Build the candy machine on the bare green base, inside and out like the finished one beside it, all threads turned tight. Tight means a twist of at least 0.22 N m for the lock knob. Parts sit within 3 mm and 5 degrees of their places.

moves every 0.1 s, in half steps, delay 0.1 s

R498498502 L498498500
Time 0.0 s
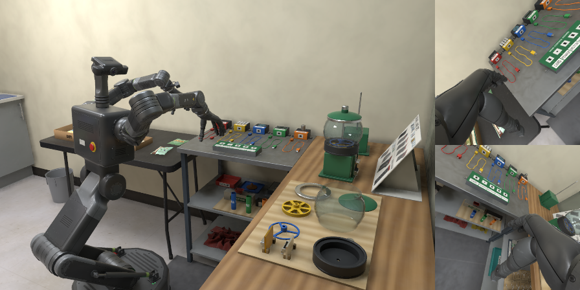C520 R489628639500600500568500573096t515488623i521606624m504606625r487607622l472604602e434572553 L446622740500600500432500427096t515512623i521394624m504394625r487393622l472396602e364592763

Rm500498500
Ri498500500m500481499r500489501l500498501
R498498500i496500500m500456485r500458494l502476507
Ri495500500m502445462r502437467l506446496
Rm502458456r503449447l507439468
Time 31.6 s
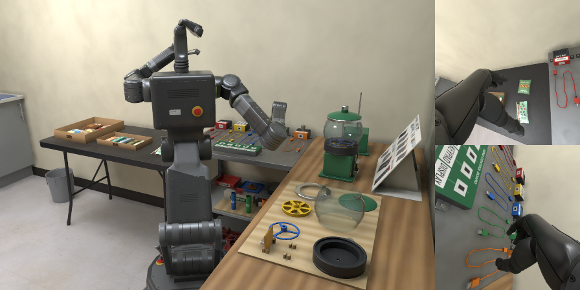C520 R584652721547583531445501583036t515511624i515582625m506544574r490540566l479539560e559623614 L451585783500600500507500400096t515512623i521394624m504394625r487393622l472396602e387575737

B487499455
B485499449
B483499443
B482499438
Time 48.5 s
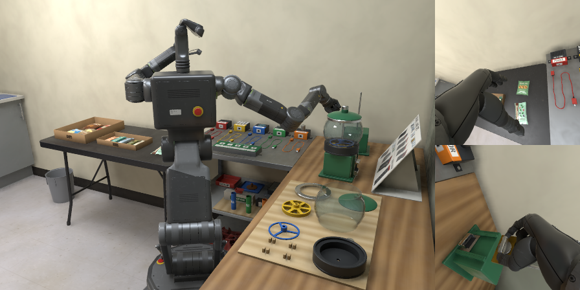C520 R670635725558578477536500593022t517521624i517572626m506546563r490543556l478541551e587613654 L453585784500600500507500400096t515512623i521394624m504394625r487393622l472396602e388575738

R510526501
R498520498500500498500
R496512498
hold
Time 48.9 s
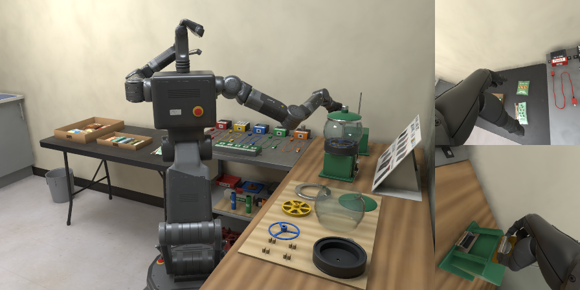C520 R674640725558577474541500591022t517521624i517572626m506546563r490543556l478541551e587613657 L453585784500600500507500400096t515512623i521394624m504394625r487393622l472396602e388576738

hold
hold
R496498498
Rt501528492i503471490
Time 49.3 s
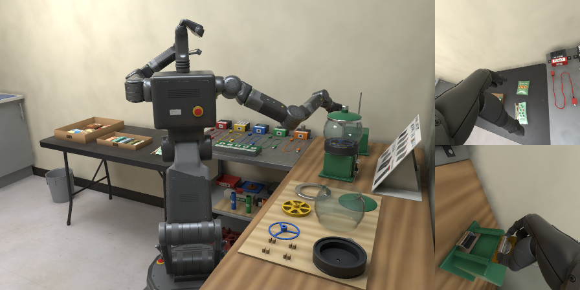C520 R674641725558577474541500591022t517521624i517572626m506546563r490543556l478541551e587613657 L453585784500600500507500400096t515512623i521394624m504394625r487393622l472396602e388576738

R498496498500500504500
R500492496503500510500
R500494496503500510500
R498500496
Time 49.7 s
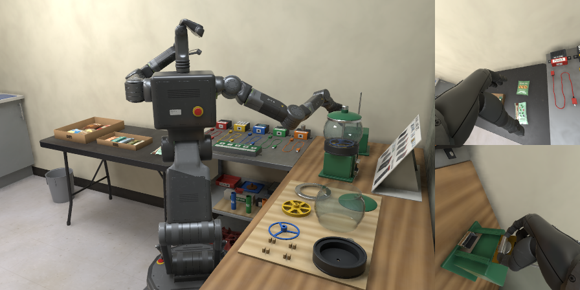C520 R674641725555580475541501591022t516521624i518572626m506546563r490543556l478541551e588613657 L453585784500600500507500400096t515512623i521394624m504394625r487393622l472396602e388576738

R496504498
R496506498
R496508500
R496508500
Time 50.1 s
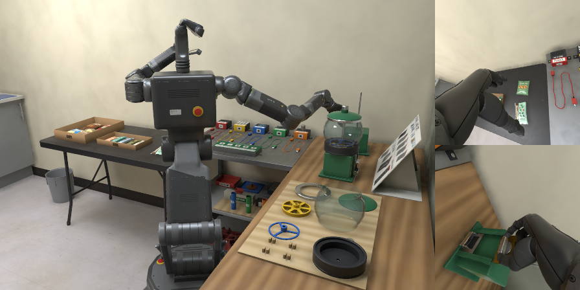C520 R674643725554580475541501591022t516521624i518572626m506546563r490543556l478541551e588613658 L453585784500600500507500400096t515512623i521394624m504394625r487393622l472396602e388576738

R496508500t504528492
hold
hold
hold
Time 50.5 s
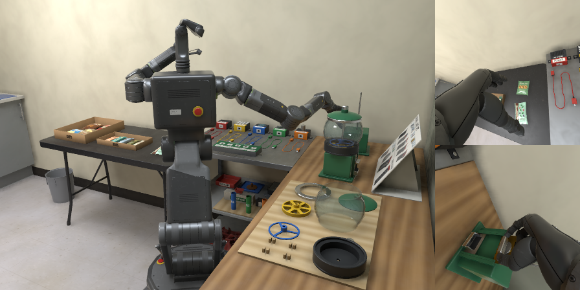C520 R674645725554580475541501591022t517521624i518572626m506546563r490543556l478541551e587614658 L453585784500600500507500400096t515512623i521394624m504394625r487393622l472396602e388576738

R496504498
R494516499
R496532498
R496542498
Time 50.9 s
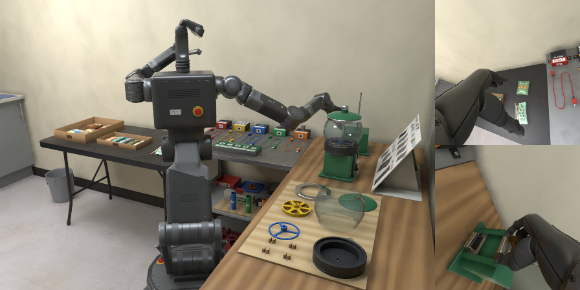C520 R674647725554580475541501591022t517521624i518572626m506546563r490543556l478541551e587614658 L453585784500600500507500400096t515512623i521394624m504394625r487393622l472396602e388576738

R496546498
R494540501
R494528501
R494518499
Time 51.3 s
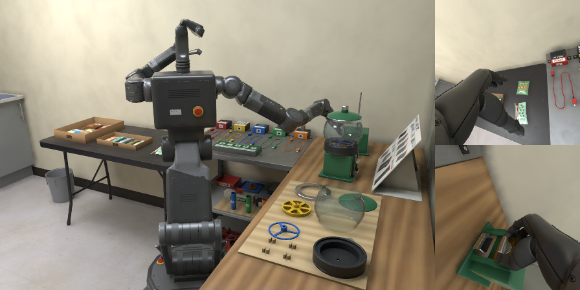C520 R674656725554580475541501591022t517521624i518572626m506546563r490543556l478541551e586617658 L453585784500600500507500400096t515512623i521394624m504394625r487393622l472396602e388576738

R496510498
R496506500
R496502500500500502500
hold
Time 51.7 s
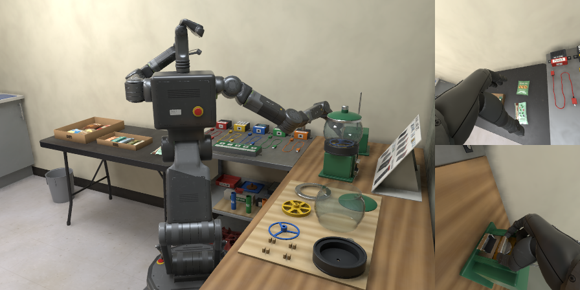C520 R674658725554580475541501591022t517521624i518571626m506546563r490543556l478541551e585618659 L453585784500600500507500400096t515512623i521394624m504394625r487393622l472396602e388576738

hold
R498496500500500500500
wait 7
Rt503527492i501472490
R496498498t502513498i500486497
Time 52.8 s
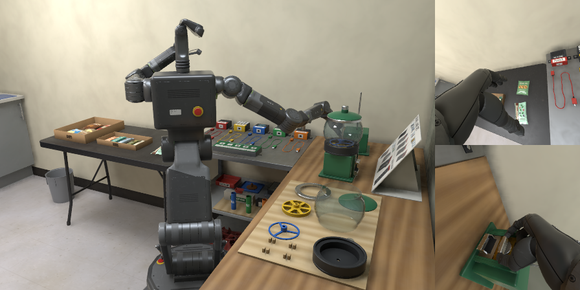C520 R675658725554581475541501591022t517521624i518571626m506546563r490543556l478541551e585618659 L453585784500600500507500400096t515512623i521394624m504394625r487393622l472396602e388575738

R494498499t500499500i501500500
R494498499i502501500
Rt500499500i501502500
Rt501499500i501502500
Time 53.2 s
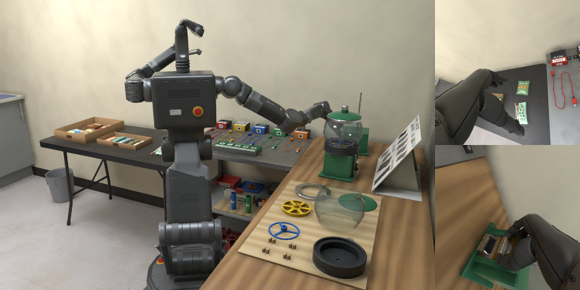C520 R674658725554581475541501591025t517519625i518573626m506546563r490543556l478541551e585618659 L453585784500600500507500400096t515512623i521394624m504394625r487393622l472396602e388575738

Rt501497500i501503500
Rt499493500i499508500m500499505r500500503l501498502
Ri498506500m500499506r500499504l500498505
Rt498496500i497504500m500500506r500496505
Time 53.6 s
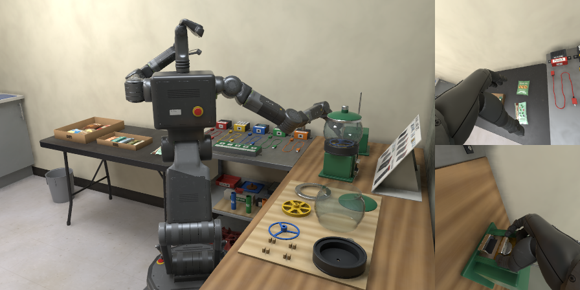C520 R674658725554581475541501591030t517516625i518577626m506545564r490543557l478541551e585618659 L452585784500600500507500400096t515512623i521394624m504394625r487393622l472396602e388575738

Rm500500506r500498505
R496496500t499500500m500499505r500500504l500501503
Rm500499504r500501503
R492494501r500500502l501500502
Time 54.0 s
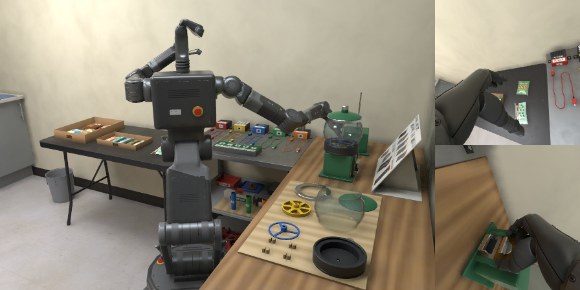C520 R674658725554581475541501591036t515512625i515581626m506544572r490540563l478540556e585618659 L453585784500600500507500400096t515512623i521394624m504394625r487393622l472396602e388575738

R490492501m500500501r500500502
R482488504l500500501
R473484509500498500500r500500501l500500501
R458474504500496502500
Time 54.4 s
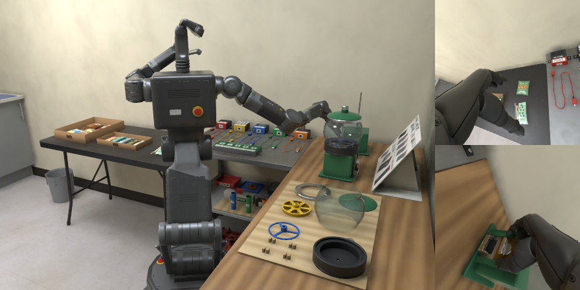C520 R672657725554581475541501591036t515512625i515581626m506544574r490541565l479540558e585618658 L453585784500600500507500400096t515512623i521394624m504394625r487393622l472396602e388575738

R443462491500494504500
R433450468503490506500
R426444443505486510500l501499501
R423436429505480514500
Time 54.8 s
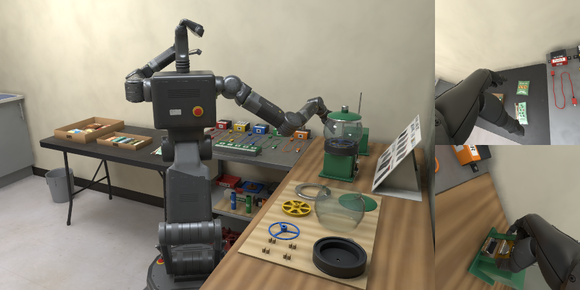C520 R663651724553582478537501593035t515512625i515581626m506544574r490541566l478540559e582621651 L453585784500600500507500400096t515512623i521394624m504394625r487393622l472396602e388575738

R421430431503476516500
R417422449504472518500
R413418472504470520500
R411416494502468522500
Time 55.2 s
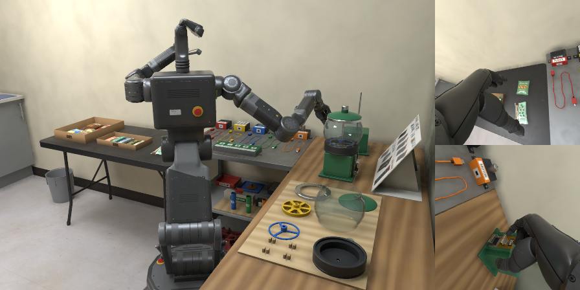C520 R647638712548587489522501597035t515512625i515581626m506544574r490541566l479539560e577621637 L452585783500600500507500400096t515512623i521394624m504394625r487393622l472396602e388575738

R408416506500468522500
R409416516500468522500
R408414523500468522500
R410414528498468522500
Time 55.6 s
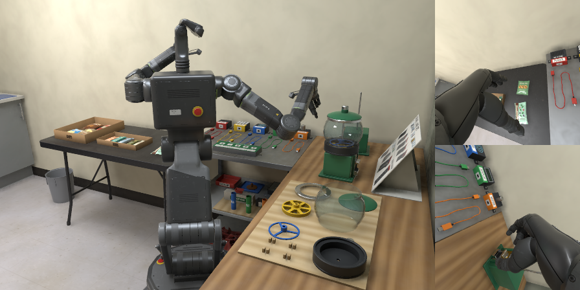C520 R629623713537593499501501600035t515512625i515581626m506544574r490541566l479539560e579618635 L453585783500600500507500400096t515512623i521394624m504394625r487393622l472396602e388575738

R411416532498468520500
R413418536498470520500
R411416536496470520500
R411416536494470521500
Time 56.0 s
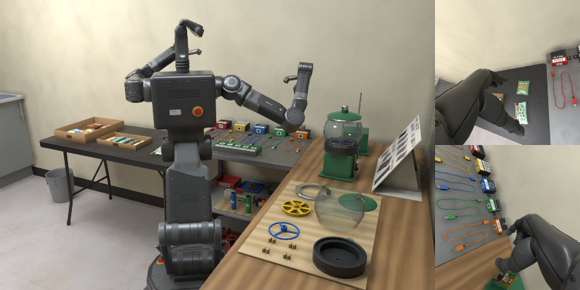C520 R612607719524597504480500598035t515512625i515581626m506544574r490541566l479539560e585611642 L453585783500600500507500400096t515512623i521394624m504394625r487393622l472396602e388575738

R411416536494468521500
R413418538494468521500e531432555
R413420538492470519500
R423430531492474517500
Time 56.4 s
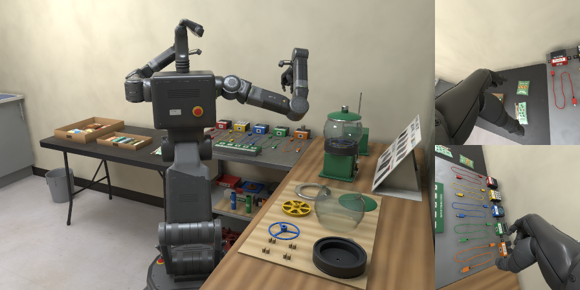C520 R595591727510599504460500592035t515512625i515581626m506544574r490541566l479539560e592599653 L453585784500600500507500400096t515512623i521394624m504394625r487393622l472396602e388575738

R436442524493478513500
R459462516497486508500
R480482506498494504500
hold
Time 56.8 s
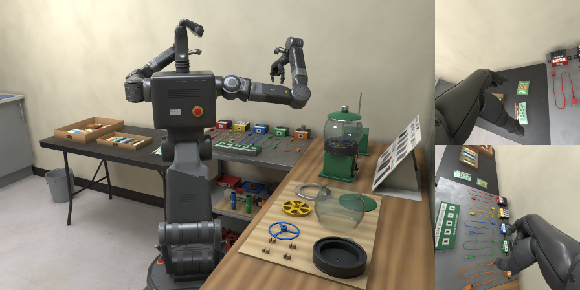C520 R582580732501600500447500585035t515512625i515581626m506544574r490541566l479539560e596588662 L452585784500600500507500400096t515512623i521394624m504394625r487393622l472396602e388575738

hold
hold
hold
hold
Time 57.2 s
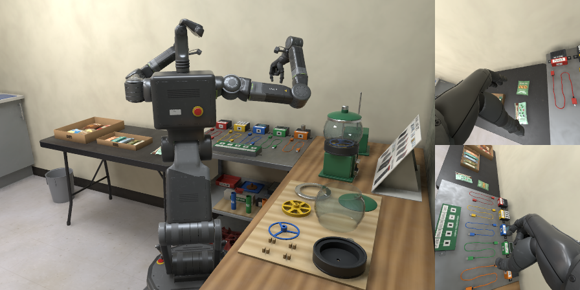C520 R581580732500600500446500584035t515512625i515581626m506544574r490541566l479539560e596588662 L453585784500600500507500400096t515512623i521394624m504394625r487393622l472396602e388575738

Lm500502500
Li498500500m500519499r500511501l500502501
Li496500500m500544485r500542494l502524507
Li495500500m501555462r502564467l506554496
Lm502541456r503551448l507561468
Li498500500m502518469r502524456l504538454
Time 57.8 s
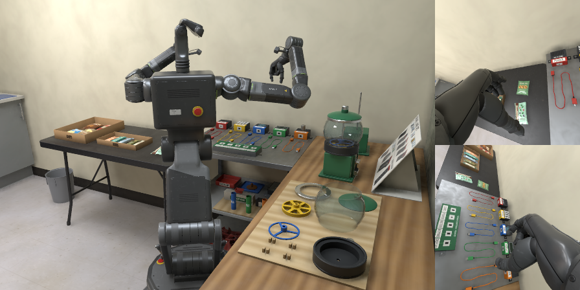C520 R582580732500600500446500584035t515512625i515581626m506544574r490541566l479539560e596588662 L453585784500600500507500400081t515512623i517394624m504438610r488437614l474423609e388575738

Lm501504487r501504479l502511463
Lm501501493l500500483
Lr500499495l501500494
B500500499
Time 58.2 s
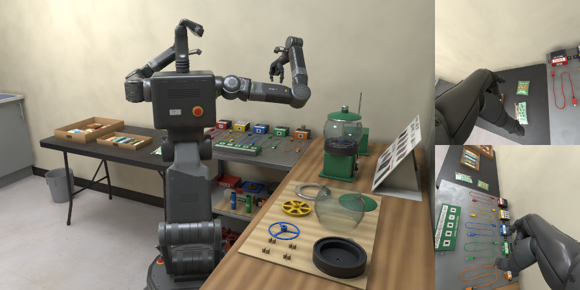C520 R581580732500600500446500584035t515512625i515581626m506544574r490541566l479539560e596588662 L453585784500600500507500400072t515512623i516395624m506456578r490461570l479461562e388575738

Lm500500499 B500499495
B500498490
B500497486
B500497481
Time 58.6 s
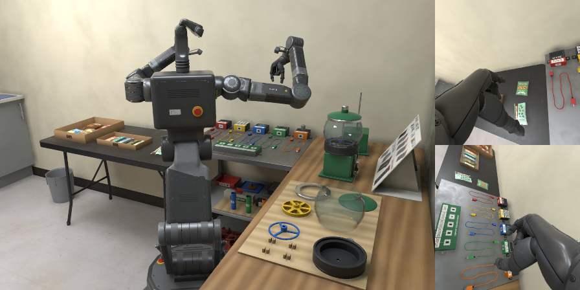C520 R583580730500600500448500585035t515512625i515581626m506544574r490541566l479539560e596588660 L454585784500600500505500400072t515512623i515394624m507456575r490460566l479461559e389575739

B499496476
B499495471
B499494467
B500493463
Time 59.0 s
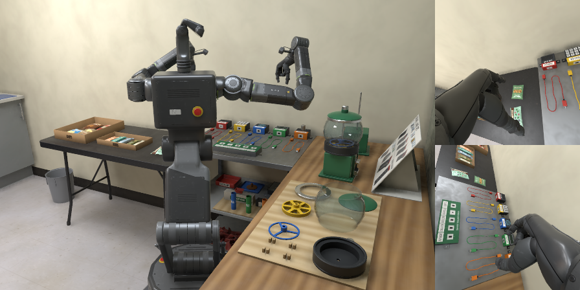C520 R589580722500600500453500588035t515512625i515581626m506544574r490541566l479539560e598588651 L465585784500600500499500400072t515512623i515394624m507456575r490460566l479461559e397575744

B500493459
B499492455
B499491450
B499490447
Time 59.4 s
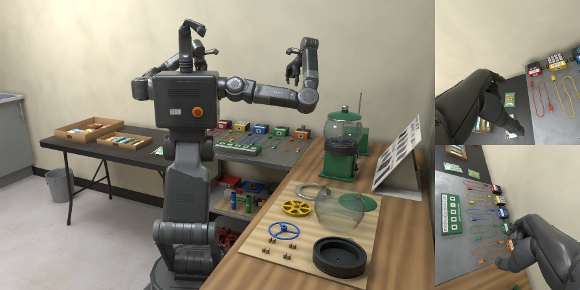C520 R599580705500600500465500594035t515512625i515581626m506544574r490541566l479539560e599588634 L483585782500600500486500401072t515512623i515394624m507456575r490460566l479461559e411575750

B499490442
B498489438
B498489435
B499488433
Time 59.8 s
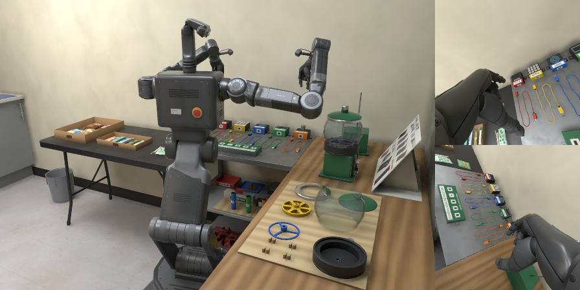C520 R609580681500600500481500598035t515512625i515581626m506544574r490541566l479539560e597588610 L508585776500600500470500405072t515512623i515394624m507456575r490460566l479461559e431575757

B499487430
B498487426
B498487423
B498486421
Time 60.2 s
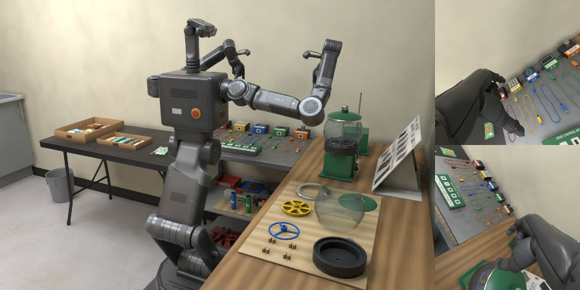C520 R616580649500600500502500600035t515512625i515581626m506544574r490541566l479539560e589588582 L537585763500600500451500413072t515512623i515394624m507456575r490460566l479461559e458575760

B498485419
B498485419
B498485416
B498485415
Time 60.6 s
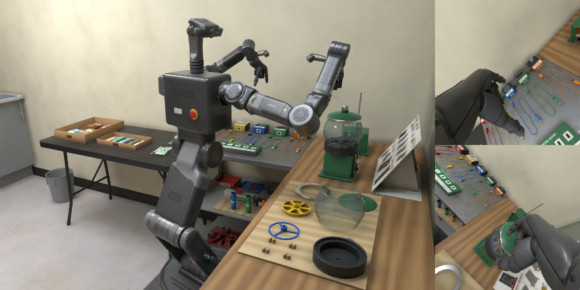C520 R615580611500600500526500597035t515512625i515581626m506544574r490541566l479539560e574588553 L565585740500600500431500427072t515512623i515394624m507456575r490460566l479461559e488575757

R496496502 B498485413
B498485414
B498485412
B498485412
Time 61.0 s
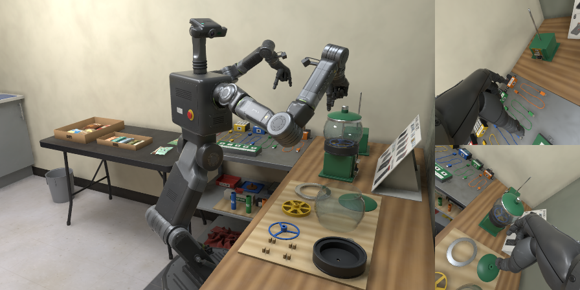C520 R604580572500600500549500587035t515512625i515581626m506544574r490541566l479539560e549588526 L589585710500600500415500447072t515512623i515394624m507456575r490460566l479461559e519575745

B497484411
B497484413
B498484412
B498485413
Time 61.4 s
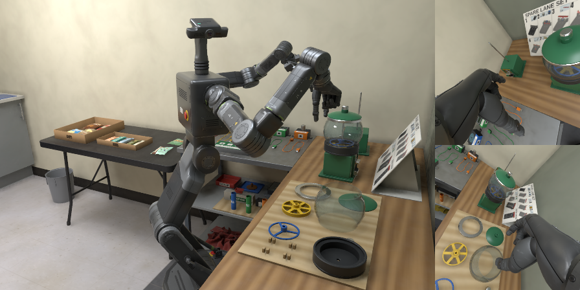C520 R583580536500600500570500571035t515512625i515581626m506544574r490541566l479539560e518588506 L605585673500600500404500471072t515512623i515394624m507456575r490460566l479461559e546575726

B498485413
B498485416
B498485416
B498486419
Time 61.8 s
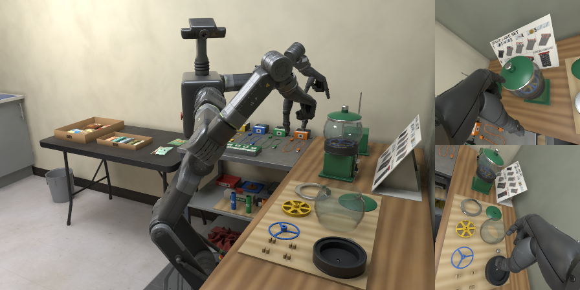C520 R554580507500600500586500551035t515512625i515581626m506544574r490541566l479539560e484588496 L610585634500600500400500497072t515512623i515394624m507456575r490460566l479461559e567575701

B498486420
B498486421
B498486425
B498487428
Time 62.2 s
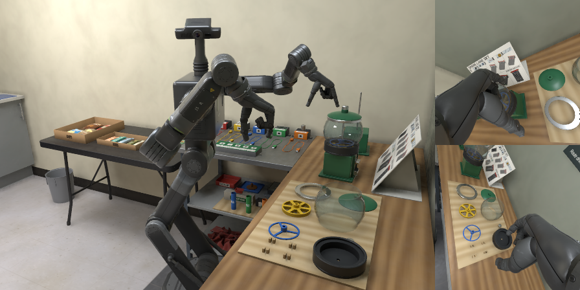C520 R522580488500600500596500529035t515512625i515581626m506544574r490541566l479539560e450588494 L606585598500600500402500521072t515512623i515394624m507456575r490460566l479461559e580575673

B499488431
B499489433
B499489437
B499489441
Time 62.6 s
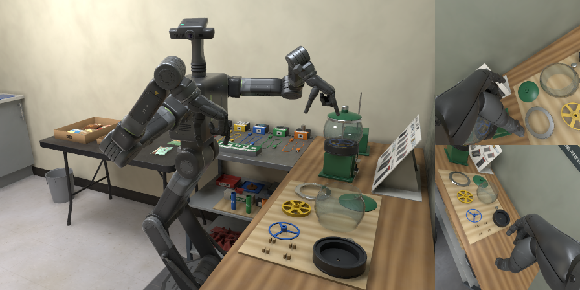C520 R490580479500600500600500508035t515512625i515581626m506544574r490541566l479539560e422588499 L596585568500600500409500541072t515512623i515394624m507456575r490460566l479461559e586575647

B499490444
B499491448
B499491451
B499492456
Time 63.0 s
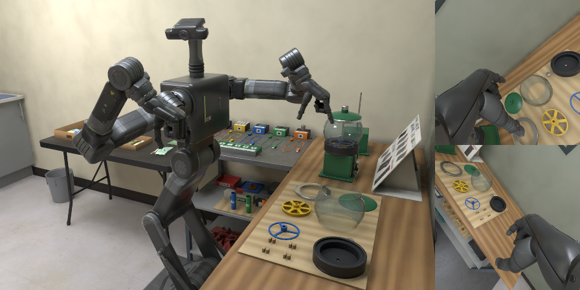C520 R463580475500600500600500491035t515512625i515581626m506544574r490541566l479539560e399588507 L583585546500600500417500556072t515512623i515394624m507456575r490460566l479461559e586575626

B499493459
B499494464
B500494469
B500495473
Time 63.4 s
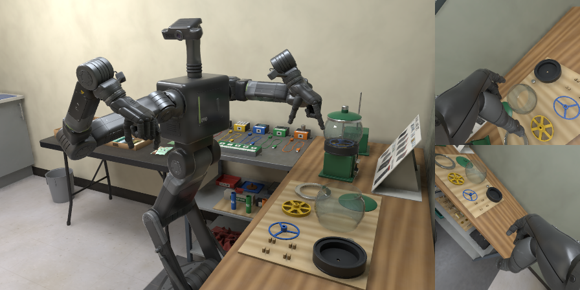C520 R444580476500600500598500479035t515512625i515581626m506544574r490541566l479539560e384588515 L571585532500600500424500565072t515512623i515394624m507456575r490460566l479461559e584575610

B500496478
B499497483
B499498488
B500499492
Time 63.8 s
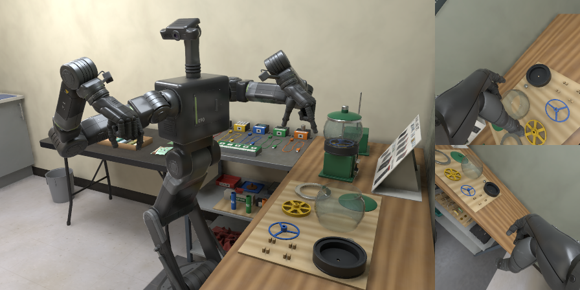C520 R433580478500600500596500472035t515512625i515581626m506544574r490541566l479539560e376588521 L564585524500600500429500570072t515512623i515394624m507456575r490460566l479461559e582575601

hold
hold
hold
hold
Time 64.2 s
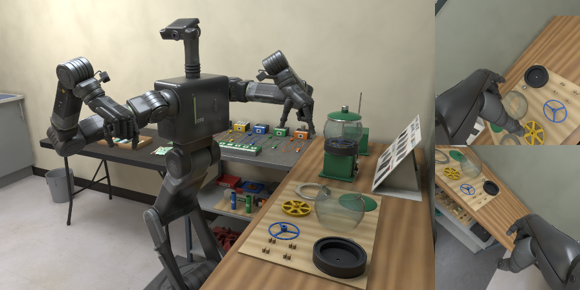C520 R431580478500600500596500471035t515512625i515581626m506544574r490541566l479539560e375588522 L563585523500600500430500571072t515512623i515394624m507456575r490460566l479461559e582575600

hold
hold
L502508498t500495501i500505501e502492502
L505522489498500498500t500489502i500510502e505486508
